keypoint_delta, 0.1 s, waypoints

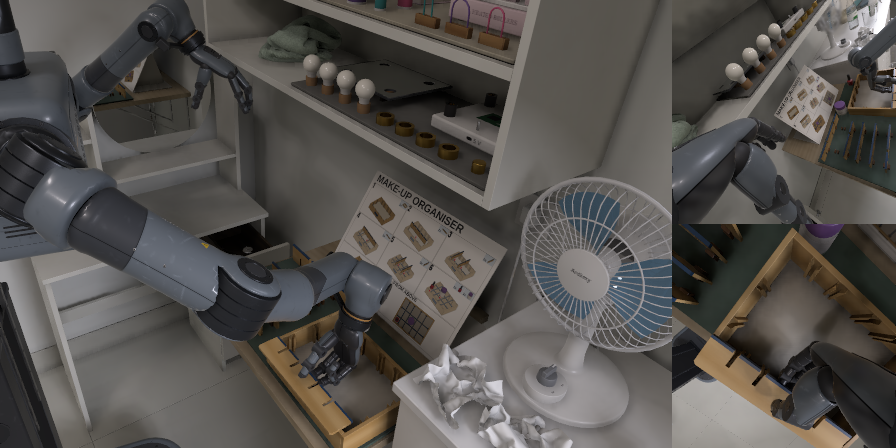R -6 815 728, -71 48 -52, 39 88 28, 15, tips 17 31 123, 25 62 124, 6 63 124, -13 41 66. L -245 455 1214, 0 100 0, -100 0 0, 96, tips 17 13 122, 29 -106 123, 6 -107 125, -18 -107 121. Base. Camera 1669, 3 54 84, 100 -6 0

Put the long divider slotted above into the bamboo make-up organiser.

R500500500503508502497494498t500503500i500494500m500496500r500500500 L500500500500500498500500501 B500500500
